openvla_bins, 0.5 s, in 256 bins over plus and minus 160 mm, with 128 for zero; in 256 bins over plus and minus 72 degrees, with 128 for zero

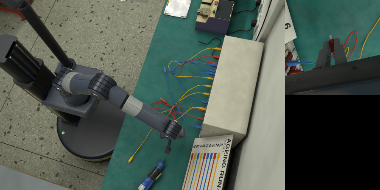R 147 199 1413, 11 25 96, -99 6 10, 11. Base. Camera 2248, -11 -36 -92

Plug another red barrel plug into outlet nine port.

123 83 81 94 120 82 0 128 128 128
